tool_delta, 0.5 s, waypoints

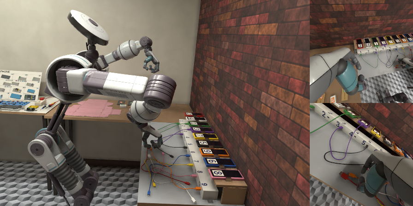R 26 681 1327, -3 100 0, 100 3 5, 3, tips 25 41 134, 27 75 136, 9 54 93. L -28 288 1849, -33 81 -49, -90 -42 -8, 9, tips 24 -37 133, 26 -80 135, 9 -54 93. Base. Camera 707, 2 28 96, 100 -6 0

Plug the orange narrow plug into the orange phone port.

R512500523500500501501t500500500i500500500m500500500 L500500500500500500499t500500500i499499500m500500500 B500500500
